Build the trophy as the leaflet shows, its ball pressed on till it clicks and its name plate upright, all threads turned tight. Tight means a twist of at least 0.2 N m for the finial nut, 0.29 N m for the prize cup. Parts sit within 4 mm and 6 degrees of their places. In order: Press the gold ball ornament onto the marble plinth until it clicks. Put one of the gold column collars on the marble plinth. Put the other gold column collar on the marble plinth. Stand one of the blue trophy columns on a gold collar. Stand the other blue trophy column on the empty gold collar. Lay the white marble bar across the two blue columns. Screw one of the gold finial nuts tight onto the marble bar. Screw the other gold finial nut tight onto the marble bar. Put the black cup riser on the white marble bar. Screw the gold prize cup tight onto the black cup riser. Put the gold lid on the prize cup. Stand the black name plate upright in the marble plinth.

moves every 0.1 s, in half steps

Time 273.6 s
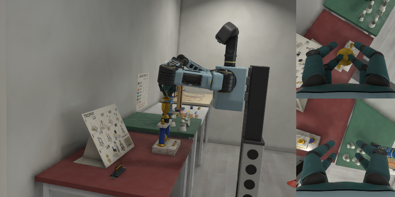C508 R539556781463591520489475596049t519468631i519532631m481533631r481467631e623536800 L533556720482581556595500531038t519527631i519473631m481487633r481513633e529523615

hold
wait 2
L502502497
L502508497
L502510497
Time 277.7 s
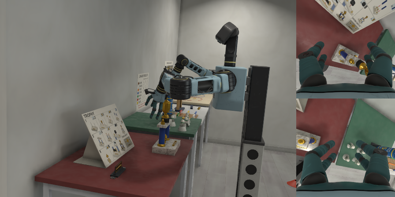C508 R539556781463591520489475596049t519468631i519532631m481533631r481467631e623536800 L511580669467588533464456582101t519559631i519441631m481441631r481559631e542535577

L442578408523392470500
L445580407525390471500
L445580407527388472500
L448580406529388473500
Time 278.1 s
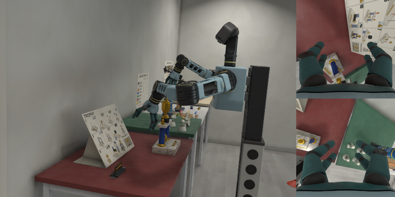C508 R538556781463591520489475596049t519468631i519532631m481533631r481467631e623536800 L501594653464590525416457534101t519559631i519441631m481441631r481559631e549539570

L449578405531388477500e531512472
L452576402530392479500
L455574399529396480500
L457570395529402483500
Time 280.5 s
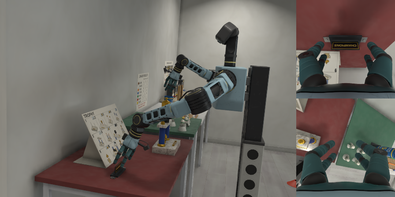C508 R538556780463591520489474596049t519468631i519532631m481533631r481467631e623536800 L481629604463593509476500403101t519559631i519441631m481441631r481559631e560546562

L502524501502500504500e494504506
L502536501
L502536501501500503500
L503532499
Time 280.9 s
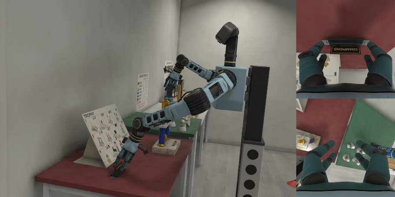C508 R538556780463591520489474596049t519468631i519532631m481533631r481467631e623536800 L481634604462592510476500403101t519559631i519441631m481441631r481559631e559547563

L502524501
hold
L503506499
hold
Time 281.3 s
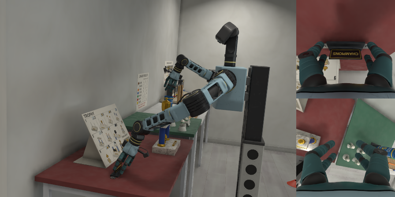C508 R538556780463591520489474596049t519468631i519532631m481533631r481467631e623536800 L481638604462592509476500403101t519559631i519441631m481441631r481559631e559549564

hold
hold
Lm500507500r500493500
hold
Lm500507500r500493500
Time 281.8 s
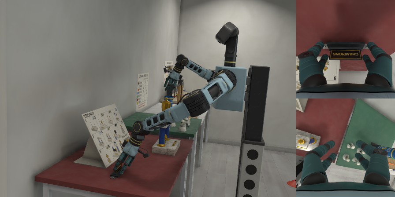C508 R538556780463591520489474596049t519468631i519532631m481533631r481467631e623536800 L481638604462592509476500403101t519559631i519441631m481446631r481553631e559549564

Lm500507500r500493500
hold
Lm500508500r500492500
Lm500509500r500490500
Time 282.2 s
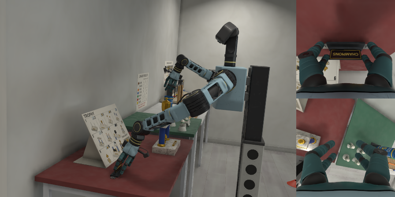C508 R538556780463591520489474596049t519468631i519532631m481533631r481467631e623536800 L481638604462592509476500403101t519559631i519441631m481449631r481551631e559549564

Lm500511500r500487500
Lm500513501r500485501
Lm500516501r500483501
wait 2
L503494499
L501488498
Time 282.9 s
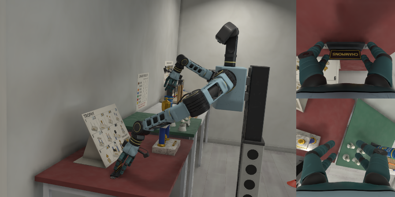C508 R538556780463591520489474596049t519468631i519532631m481533631r481467631e623536800 L481638604462592509476500403101t519559631i519441631m481449630r481550631e559549564

L500480500
L502472501
L504460509
L505448522501500503500
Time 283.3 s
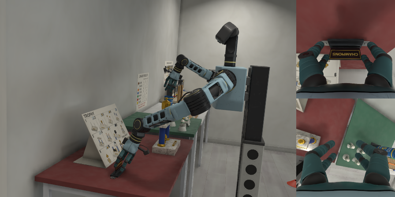C508 R538556780463591520489474596049t519468631i519532631m481533631r481467631e623536800 L481633604462592509476500403101t519559631i519441631m481449630r481550631e560547563

L505436541
L508428555501500503500
L507432556501498503500
L508446547
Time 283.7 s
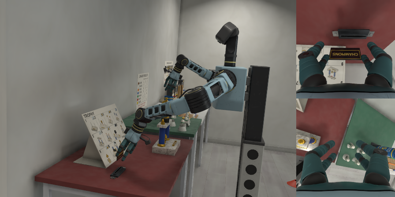C508 R538556780463591520489474596049t519468631i519532631m481533631r481467631e623536800 L482622612460591509477500403101t519559631i519441631m481449630r481550631e560544562

L506468528
L504484512502500501500
hold
hold
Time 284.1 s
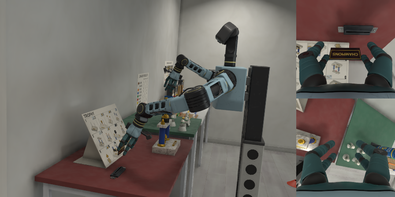C508 R538556780463591520489475596049t519468631i519532631m481533631r481467631e623536800 L482618616459591510477500403101t519559631i519441631m481449630r481550631e559544562

hold
hold
hold
B497496500
B492490500
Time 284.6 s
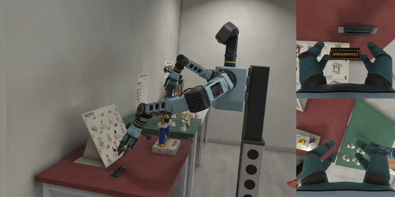C508 R539556781463591520489474596049t519468631i519532631m481533631r481467631e623536800 L483618616459591510477501403101t519559631i519441631m481449630r481550631e560544563

B487482500
L507494504 B482474500
B476467500
B472462500
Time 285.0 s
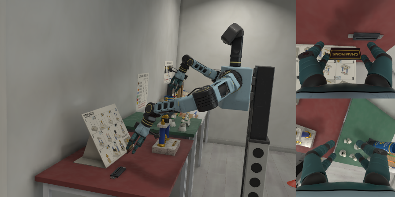C508 R551556791463591520489474596049t519468631i519532631m481533631r481467631e634536809 L495618626459591510477500403101t519559631i519441631m481449630r481550631e570544571

B468457500
B465452500
B462448500
B460446500
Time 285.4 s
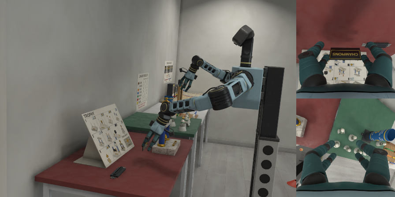C508 R570556807463591520489474596049t519468631i519532631m481533631r481467631e652536825 L515618643459591510477500403101t519559631i519441631m481449630r481550631e589544587

B459444500
B458443499
B459444499
B460446500
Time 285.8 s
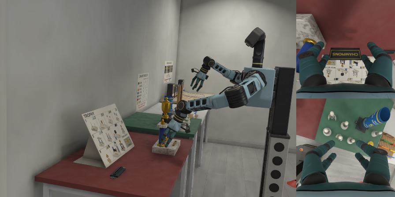C508 R594556827463591520490475596049t519468631i519532631m481533631r481467631e675536844 L538618663459591510477500403101t519559631i519441631m481449630r481550631e612544607

B462448500
B464451500
B468456500
B471461500
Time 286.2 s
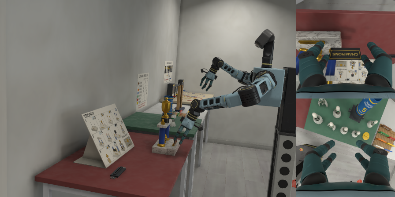C508 R613556844463591520490475596049t519468631i519532631m481533631r481467631e695536861 L557618679459591510477500403101t519559631i519441631m481449630r481550631e632544624

B476467500
B481474500
B486481500
B491488500
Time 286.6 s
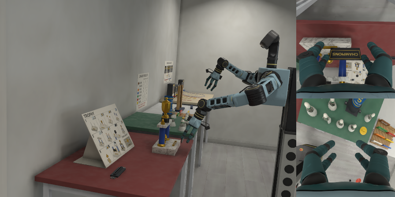C508 R623556852463591520490475596049t519468631i519532631m481533631r481467631e706536870 L567618688459591510477500403101t519559631i519441631m481449630r481550631e643544633

hold
hold
hold
hold
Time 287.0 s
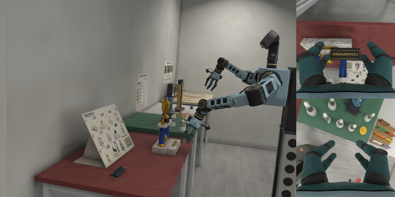C508 R623556852463591520489474596049t519468631i519532631m481533631r481467631e707536871 L567618688459591510477500403101t519559631i519441631m481449630r481550631e644544634

hold
hold
hold
hold
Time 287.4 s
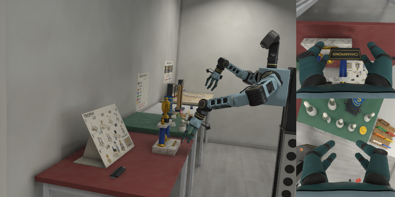C508 R623556852463591520490475596049t519468631i519532631m481533631r481467631e708536871 L567618688459591510477500403101t519559631i519441631m481449630r481550631e644544634

L501500503
L496502518
L492504540
L483508565
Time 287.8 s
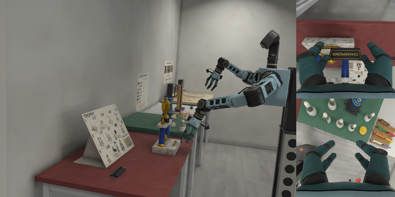C508 R623556852463591520490474596049t519468631i519532631m481533631r481467631e708536871 L566619692459591510477500403101t519559631i519441631m481449630r481550631e642545635

L476514584500502500500
L471518595
L472522594499500502500
L478520578
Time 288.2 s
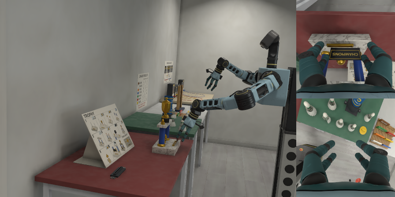C508 R623556852463591520489474596049t519468631i519532631m481533631r481467631e708536871 L561622707460591510477500403101t519559631i519441631m481449630r481550631e634552646

L482516559
L491508534
hold
hold
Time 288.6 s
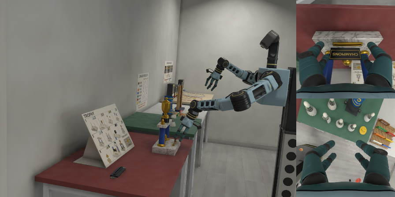C508 R623556852463591520489475596049t519468631i519532631m481533631r481467631e708536871 L559624713459591509477500403101t519559631i519441631m481449630r481550631e630555653

hold
hold
hold
L501500498
hold
L502500497
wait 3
L497498498501498498500
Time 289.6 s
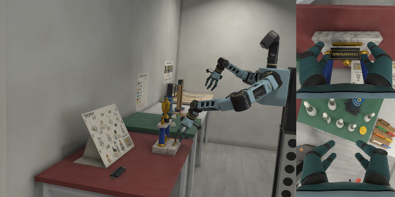C508 R623556852463591520489475596049t519468631i519532631m481533631r481467631e708536871 L559624713459591510477500403101t519559631i519441631m481449630r481550631e631555652

L495498497499498497500
L492500495499498494500
L493502496
L493506496
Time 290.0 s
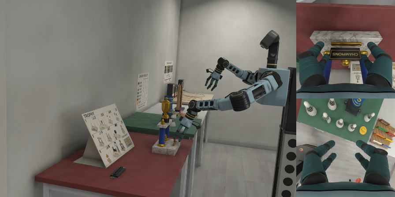C508 R623556852463591520489475596049t519468631i519532631m481533631r481467631e708536871 L557624713461592509478500402101t519559631i519441631m481449630r481550631e630555654

L496506495499500497500
L498508496
L501510498
L503510499
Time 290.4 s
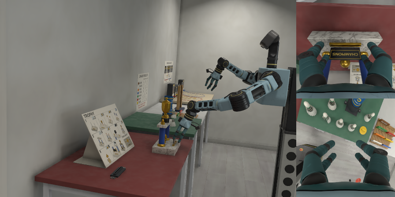C508 R623556852463591520489475596049t519468631i519532631m481533631r481467631e708536871 L556626712462592508478500402101t519559631i519441631m481449630r481550631e629555655

L503510499
hold
hold
L501500498
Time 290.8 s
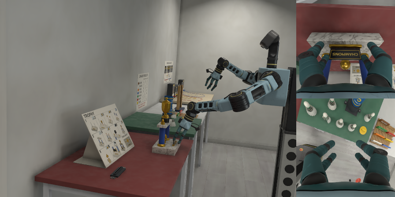C508 R623556852463591520489475596049t519468631i519532631m481533631r481467631e708536871 L556627712462592508478500402101t519559631i519441631m481449630r481550631e629556655

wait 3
L502500501500498500500
hold
hold
L501502498
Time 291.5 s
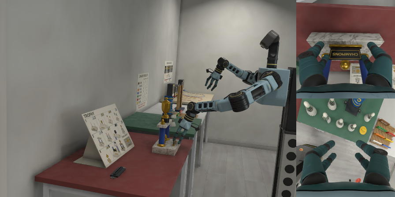C508 R623556852463591520489475596049t519468631i519532631m481533631r481467631e708536871 L556628712462592508479500402101t519559631i519441631m481449630r481550631e629556655

L502504497
L502506497
L501506498
L501506498
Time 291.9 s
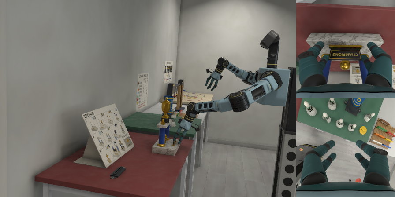C508 R624556852463591520490475596049t519468631i519532631m481533631r481467631e708536871 L557628712462592508479500402101t519559631i519441631m481449630r481550631e629556655

hold
hold
L501496498
L501488498
hold
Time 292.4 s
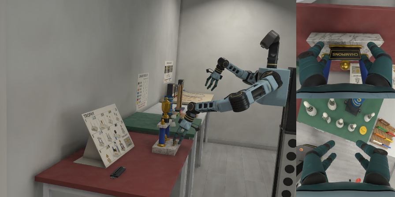C508 R623556852463591520489475596049t519468631i519532631m481533631r481467631e708536871 L557628712462592508479500402101t519559631i519441631m481449630r481550631e629556655

hold
hold
hold
hold
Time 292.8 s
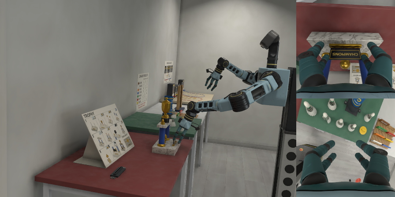C508 R623556852463591520489475596049t519468631i519532631m481533631r481467631e708536871 L556627712462592508479500402101t519559631i519441631m481449630r481550631e629556655

L504500498499502502500
L504502498501502503500
L505504496
L504504498
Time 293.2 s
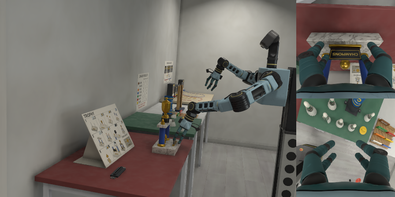C508 R623556852463591520489475596049t519468631i519532631m481533631r481467631e708536871 L557627712461592508478500402101t519559631i519441631m481449630r481550631e630556655

L503504499
hold
L502504501
L503506499
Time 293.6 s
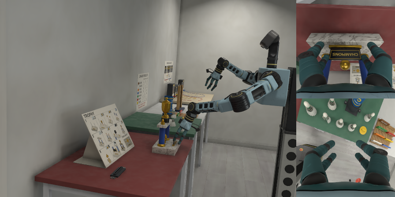C508 R623556852463591520489475596049t519468631i519532631m481533631r481467631e708536871 L557628712461592509478500402101t519559631i519441631m481449631r481550631e630556655

hold
hold
L501504498500500500500
hold
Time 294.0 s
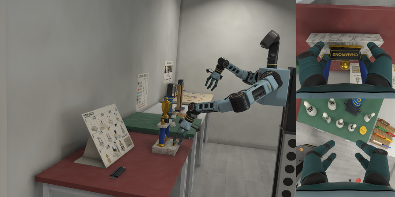C508 R623556852463591520489475596049t519468631i519532631m481533631r481467631e708536871 L557628712461592509478500402101t519559631i519441631m481449630r481550631e630556655

hold
L503494499500500500500e496492500
L503488499
L501488498
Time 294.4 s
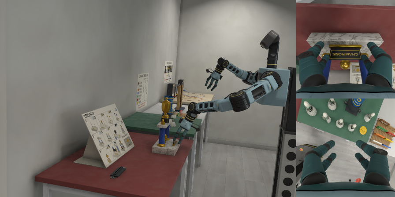C508 R623556852463591520489475596049t519468631i519532631m481533631r481467631e708536871 L557627712461592509478500402101t519559631i519441631m481449631r481550631e630555654

hold
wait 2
L503498499
hold
L501502498
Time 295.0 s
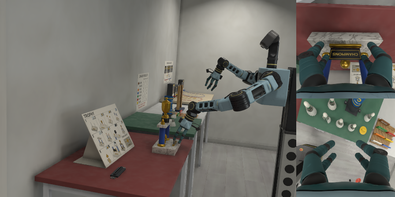C508 R623556852463591520489475596049t519468631i519532631m481533631r481467631e708536871 L557627712461592509478500402101t519559631i519441631m481449631r481550631e630555654

L501504498
L500504500
L502504501
hold
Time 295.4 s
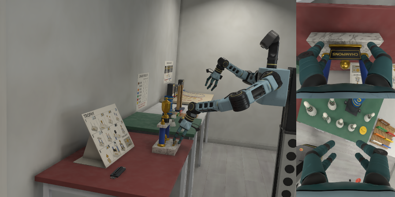C508 R623556852463591520489475596049t519468631i519532631m481533631r481467631e708536871 L557628712461592509478500402101t519559631i519441631m481449631r481550631e629555654

L503504499
L501504498
L501506498
hold
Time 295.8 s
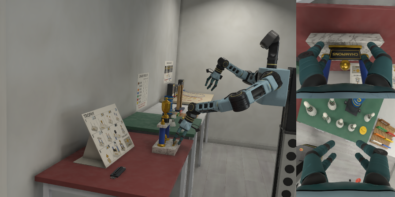C508 R623556852463591520489475596049t519468631i519532631m481533631r481467631e708536871 L557629712461592509478500402101t519559631i519441631m481449631r481550631e629556655

hold
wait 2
L503502499
L503506499
L503506499
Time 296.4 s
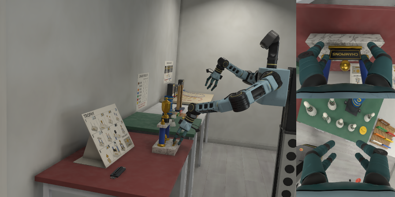C508 R623556852463591520489475596049t519468631i519532631m481533631r481467631e708536871 L557629712461592509478500402101t519559631i519441631m481449631r481550631e630556655

L501504498
L501502498
hold
hold
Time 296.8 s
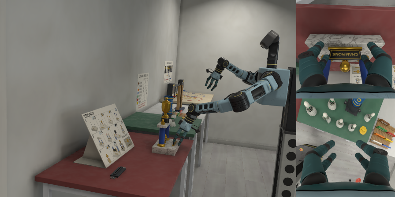C508 R623556852463591520489475596049t519468631i519532631m481533631r481467631e708536871 L557630712461592509478500402101t519559631i519441631m481449631r481550631e630556655

Lt500502500i500498500m500495500r500505500
hold
Lm500496501r500505500
Lm500496500r500505500
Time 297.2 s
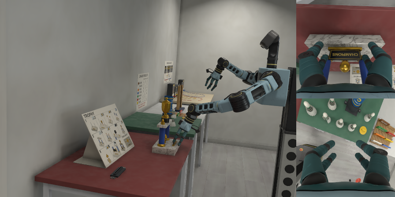C508 R623556852463591520489475596049t519468631i519532631m481533631r481467631e708536871 L557630712461592509478500402105t519561631i519440631m481445631r481554631e630556655

Lm500496500r500505500
Lm500496500
Lr500504500
hold
hold
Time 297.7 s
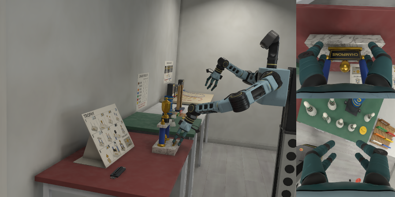C508 R623556852463591520489475596049t519468631i519532631m481533631r481467631e708536871 L557630712461592509478500402105t519561631i519439631m481440631r481560631e630556655

L508484498t500498500i500501500m500502500r500498500
L517466496i500502500m500501500r500499500
L533442492502500501500
L551428487i500501500
